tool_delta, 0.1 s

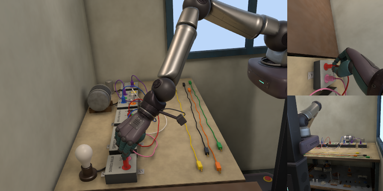R -92 493 674, -38 92 11, -56 -13 -82, 0, tips 13 39 123, 16 56 125, 6 44 64, -9 41 57, -22 42 52. Base. Camera 580, -3 40 92, 100 8 0

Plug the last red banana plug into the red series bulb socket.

R504494511501500500500t503511497i502486495m500501499r499500500l500500500 B500500500
